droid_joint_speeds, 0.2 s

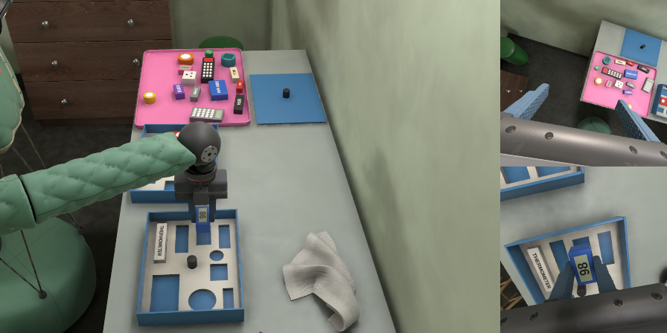R joints 122 76 -122 104 -83 87 -60, 689 -575 83, 0 1 -100, 100 -7 0, 31. L joints 137 69 -92 117 105 -103 50, 583 384 479, 43 0 -90, 0 -100 0, 110. Torso joints 546. Base. Camera 659 -1447 966, 12 75 -65, 99 -14 2

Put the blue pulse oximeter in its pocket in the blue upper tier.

[0.00, -0.01, 0.00, 0.00, 0.00, 0.00, 0.01, 0.80, 0.00, 0.00, 0.00, 0.00, 0.00, 0.00, 0.00, 0.00, 0.000, 0.000, 0.000, 0.00]
